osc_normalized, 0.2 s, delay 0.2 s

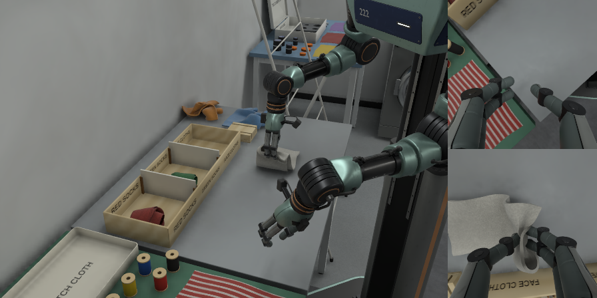R 252 -273 81, 6 6 -100, 68 73 8, 4, tips 0 -9 144, 12 12 146, -12 11 146. L 450 120 107, 15 -41 -90, -99 -3 -15, 25, tips 0 22 146, 12 -21 147, -12 -21 147. Base. Camera 854 809 800, -32 -81 -50, -93 38 -1

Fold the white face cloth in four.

[-0.001, 0.003, 0.005, 0.005, -0.005, 0.001, 1.00, 0.000, 0.000, 0.000, 0.000, 0.000, 0.000, 0.000, 0.000, 0.000, 0.000, 0.000, 0.000, 0.000, 0.000, 0.000, 0.60, 0.000, 0.000, 0.000, 0.000, 0.000, 0.000, 0.000, 0.000, 0.000, 0.000, 0.000, 0.000]
